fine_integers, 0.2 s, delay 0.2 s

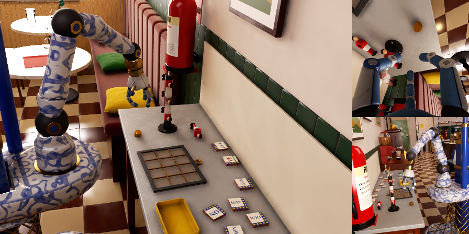R 469 147 153, 24 11 -96, -30 95 3, 46, tips 0 -30 146, 27 15 146, -27 16 147. Base. Camera -140 -1165 841, 45 76 -46, 87 -49 4
46947,14711,15307,-4366,28462,1055,4581,0,-3040,14612,2696,1521,14607,-2725,1553,14681,0,0,0

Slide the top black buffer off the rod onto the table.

49734,16124,23178,-678,27170,2137,4557,0,-3050,14610,2707,1528,14601,-2720,1538,14687,-9,9,0
